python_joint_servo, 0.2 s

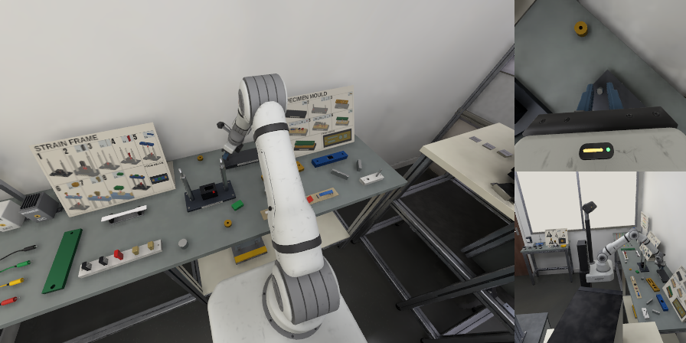R joints 5 49 90 42 31 93, 722 26 56, 30 33 -90, 74 -67 0, 24. Torso joints 554. Base. Camera -2 124 734, 63 -22 -75, -33 -94 0
arm.servo_j([0.079, 0.850, 1.572, 0.733, 0.550, 1.628])
arm.gripper.move(0.024)
torso.move(0.554)
base.move(0.000, 0.000, 0.000)

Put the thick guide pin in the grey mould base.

arm.gripper.move(0.028)
